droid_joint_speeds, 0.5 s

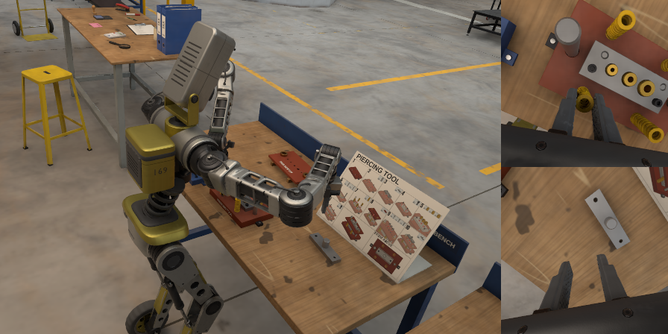R joints 115 78 -108 113 -83 94 -25, 374 -360 191, 0 0 -100, 87 -50 0, 33. L joints 117 1 -120 137 -101 63 149, 249 33 92, 26 5 -96, 25 -97 1, 21. Torso joints 414. Base. Camera -527 -1165 1032, 51 69 -51, 83 -55 10

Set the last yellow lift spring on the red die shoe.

[0.00, 0.00, 0.00, 0.00, 0.00, 0.00, 0.00, 0.70, -0.05, -0.03, -0.05, -0.02, -0.08, -0.01, 0.04, 1.00, 0.000, 0.000, 0.000, 0.000]
